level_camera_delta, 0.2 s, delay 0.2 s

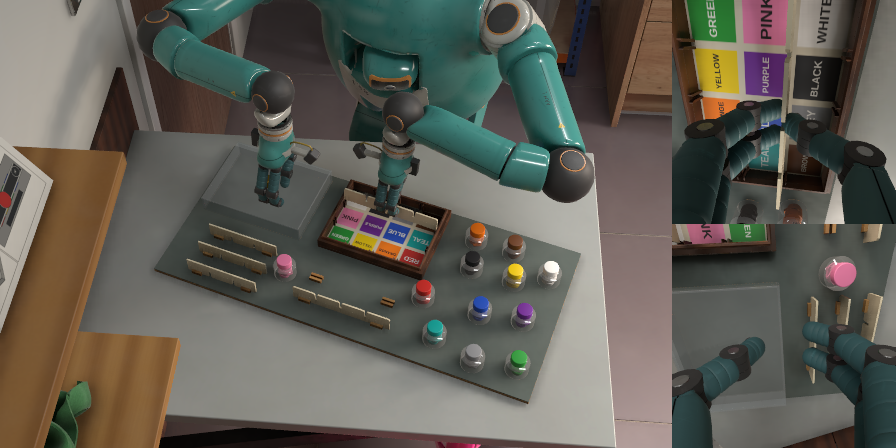R -150 1431 1189, -3 100 -7, -39 -7 -92, 29, tips 0 -24 145, 12 22 146, -12 22 146. L 58 1511 1212, -8 99 -8, 39 10 91, 0, tips 0 7 144, 12 -7 145, -12 -7 145. Base. Camera 1577, -2 79 61, 100 3 0

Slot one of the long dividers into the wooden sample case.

R500500500500500500501t500500500i500501500m500501500 L501509500499499498500t500474483i500521488m500521488 B500500500
